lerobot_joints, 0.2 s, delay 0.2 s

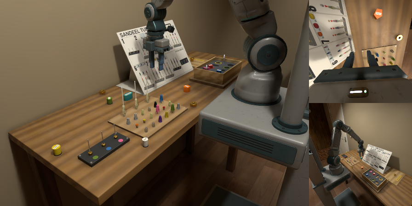R joints -29 23 -31 120 17 41 83, 478 17 135, 0 -1 -100, -99 11 0, 39. Torso joints 561. Base. Camera -131 835 480, 54 -71 -46, -80 -60 -3
{"j1.pos": -28.9, "j2.pos": 22.9, "j3.pos": -31.1, "j4.pos": 120.4, "j5.pos": 17.3, "j6.pos": 40.8, "j7.pos": 82.9, "grip.pos": 36, "t1.pos": 561.3, "forward.pos": 0.0, "left.pos": 0.0, "turn_left.pos": 0.0}

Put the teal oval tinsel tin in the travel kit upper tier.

{"j1.pos": -33.6, "j2.pos": 33.7, "j3.pos": -27.7, "j4.pos": 108.1, "j5.pos": 21.7, "j6.pos": 43.2, "j7.pos": 89.2, "grip.pos": 36, "t1.pos": 561.6, "forward.pos": 0.0, "left.pos": 0.0, "turn_left.pos": 0.0}
